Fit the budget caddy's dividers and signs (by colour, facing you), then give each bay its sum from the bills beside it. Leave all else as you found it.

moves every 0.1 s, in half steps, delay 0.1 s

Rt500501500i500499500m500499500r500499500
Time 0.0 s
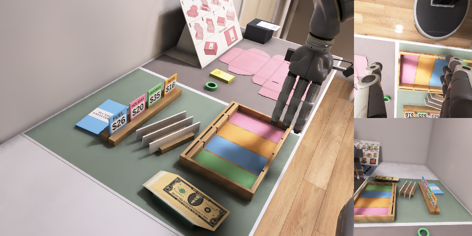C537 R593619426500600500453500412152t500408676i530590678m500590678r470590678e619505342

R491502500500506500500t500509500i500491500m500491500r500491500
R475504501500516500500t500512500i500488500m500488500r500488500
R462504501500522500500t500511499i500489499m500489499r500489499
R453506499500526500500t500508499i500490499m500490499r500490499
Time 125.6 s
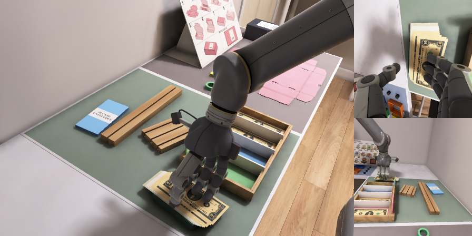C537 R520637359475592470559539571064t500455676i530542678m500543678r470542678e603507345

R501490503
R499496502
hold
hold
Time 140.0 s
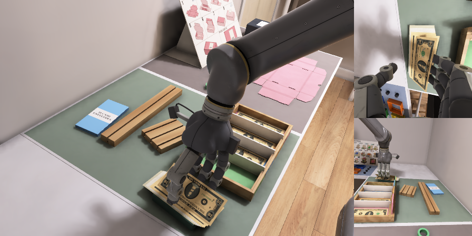C537 R519633360481595476561531573069t500454676i530545679m500546678r470546679e603507342

Rt500516501i500493502m500490501r500492502
Rt500516500i500491501m500490500r500491501
Rt500516499i500490500m500490500r500490500
Rt500517498i500489500m500489500r500489500
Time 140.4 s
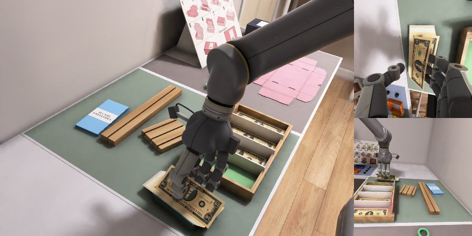C537 R519633360481595476561531573041t500471677i530538681m500535679r470538681e603507342

Rt500517497i500489499m500489499r500489499
Rt500514498i500490500m500489499r500490500
Rt500509498i500490499m500489498r500489499
Ri500490499m500489498r500490499
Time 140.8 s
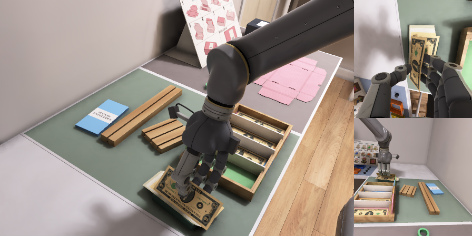C537 R519633360481595476561531573012t500488675i530526680m500523679r470526680e603507342

Ri500489498m500489498r500489498
Ri500489498m500490498r500490498
Rm500491498
R500492500i500495499
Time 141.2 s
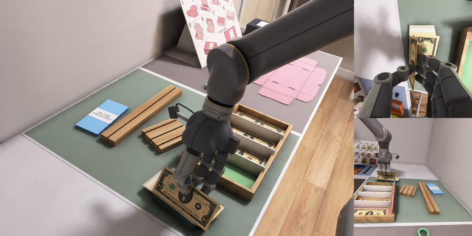C537 R519633360481595476561531573000t500490674i530514679m500513677r470514679e603507342

R501468503
R505444509
R518428522500498500500r500499500
R532426540500496500500
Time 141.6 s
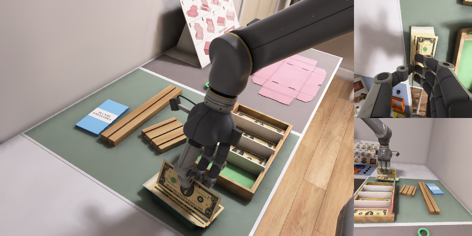C537 R520624361480595477561531573000t500489674i530511678m500512677r470511678e609505338

R542436554498496499500
R551448565498494499500
R556460572
R560468574498496499500
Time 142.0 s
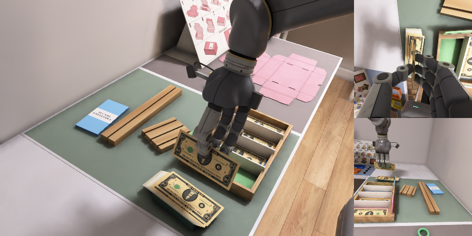C537 R530610374481595476558531575000t500489674i530511678m500512677r470511678e615504335

R559474576498496499500
R560482578500494500500
R561492579500494500500
R559508576498496499500
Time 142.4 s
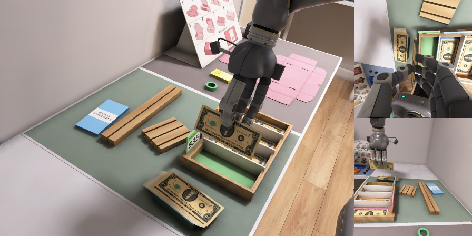C537 R544605391481595474555532577000t500489675i530511678m500512677r470511678e616505338

R552534570499496497500
R543558557501494498500
R529574536500494500500
R516578517
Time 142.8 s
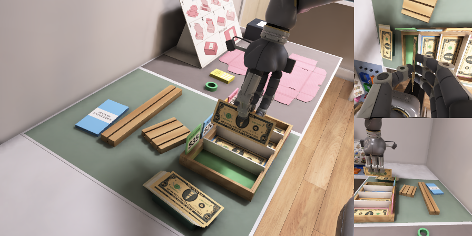C537 R554614405482595473552533579000t500489675i530511678m500512677r470511678e610506348

R505570504
R499556497
R495548491
R494538490
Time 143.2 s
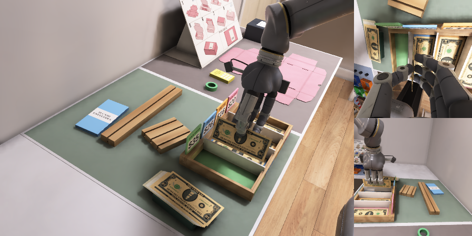C537 R556629405483594472552533579000t500489675i530511678m500512677r470511678e606508353

R495520496
hold
hold
hold
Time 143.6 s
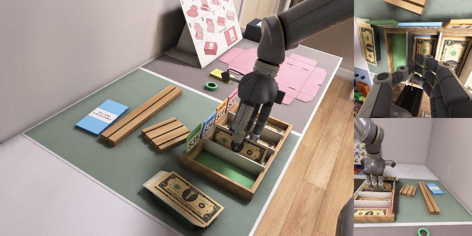C537 R555633405483595473552532579000t500489675i530511678m500512677r470511678e605509354

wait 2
Rt500490501i500507500m500506501r500507500
Rt500479501i500515500m500516501r500515500
Rt500467500i500522500m500528500r500521500
Rt500470500i500520500m500523500r500525500
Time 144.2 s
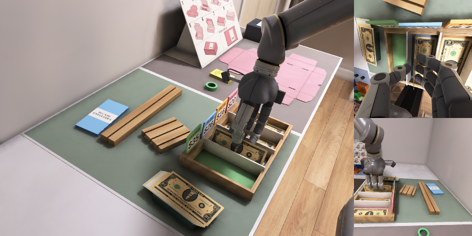C537 R555633405483595473552532579027t500474676i530523678m500524678r470522678e605509354

Rt500481500i500520500m500519500r500520500
Rm500509500
hold
hold
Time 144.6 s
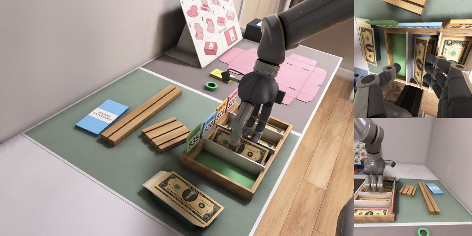C537 R555633405483595473552532579063t500456676i530541678m500542678r470541678e605509354

R501492498
R499472497
R489462486
R467474459499502502500
